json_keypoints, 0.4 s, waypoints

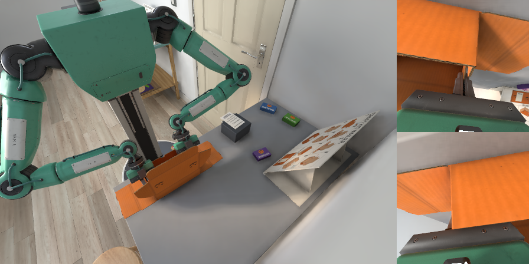R 437 -116 805, 65 -1 -76, 1 100 0, 13. L 456 109 831, 70 -5 -72, 6 100 -1, 2. Base. Camera 848 -106 1557, -56 35 -75, 58 81 -5
{"right": {"points": [360.0, -115.2, 896.3, 437.2, -132.6, 804.6, 437.5, -99.9, 804.5]}, "left": {"points": [372.4, 114.3, 916.7, 456.7, 119.7, 830.8, 455.5, 97.4, 831.1]}, "base": [0.0, 0.0, 0.000]}

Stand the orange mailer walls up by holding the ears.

{"right": {"points": [361.0, -116.1, 894.4, 438.7, -133.4, 803.1, 439.0, -100.7, 803.0]}, "left": {"points": [369.1, 114.7, 900.9, 457.3, 120.1, 819.0, 456.2, 99.8, 819.1]}, "base": [0.1, 0.2, 0.001]}
